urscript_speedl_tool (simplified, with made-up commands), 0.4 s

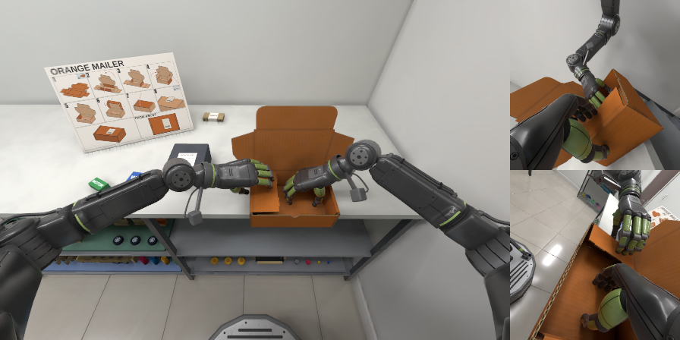R 145 519 354, 0 100 1, -99 0 15, 59, tips 15 11 125, 21 84 126, 4 85 126, -13 85 122, -27 87 110. L 7 466 365, 43 83 35, -89 46 0, 60, tips 15 -9 125, 21 -84 125, 4 -84 126, -12 -84 121, -28 -87 109. Base. Head 0 47. Camera 1337, 0 73 68, 100 0 0

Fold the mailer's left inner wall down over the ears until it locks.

right: speedl(in_tool([0.000, 0.000, 0.000, 0.00, 0.00, 0.00]), a=5)
right: rq_move(156)
right: set_thumb([-0.015, 0.063, -0.007])
right: set_index([-0.001, -0.021, -0.001])
right: set_middle([0.002, -0.021, -0.004])
right: set_ring([0.000, 0.000, 0.000])
right: set_little([0.000, 0.000, 0.000])
left: speedl(in_tool([0.010, -0.006, 0.013, -0.18, 0.01, 0.07]), a=5)
left: rq_move(120)
left: set_thumb([0.001, -0.010, 0.000])
left: set_index([-0.001, 0.012, 0.001])
left: set_middle([0.000, 0.013, 0.000])
left: set_ring([0.000, 0.012, 0.000])
left: set_little([0.000, 0.015, 0.000])
set_base([0.000, 0.000, -0.002])
set_head([0.00, 0.00])
